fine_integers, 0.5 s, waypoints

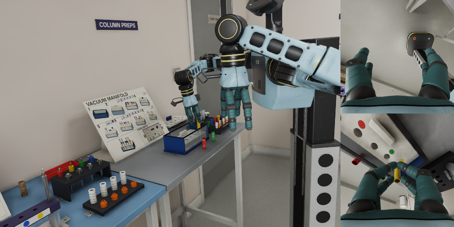R 378 -168 105, -17 -4 -98, 21 -98 0, 0, tips 19 -7 130, 19 6 130, -19 14 131, -19 -14 131. L 291 418 265, 0 0 -100, 0 -100 0, 112, tips 19 66 131, 19 -66 131, -19 -66 131, -19 66 131. Base. Camera 416 1080 451, 6 -97 -23, -99 -4 -9
37823,-16847,10506,30914,3277,-2750,0,1865,-725,13018,1857,641,13002,-1857,1428,13088,-1857,-1372,13107,29116,41796,26520,31395,6,-43,11170,1856,6609,13105,1857,-6607,13105,-1857,-6607,13105,-1857,6611,13103,0,0,0

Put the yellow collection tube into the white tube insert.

37845,-16765,9461,30991,3266,-2705,0,1866,-604,12948,1857,372,12857,-1857,925,12905,-1857,-884,12925,29114,41791,26516,31403,5,-28,11170,1856,6610,13104,1857,-6609,13104,-1857,-6608,13104,-1857,6613,13102,-4,-2,-2
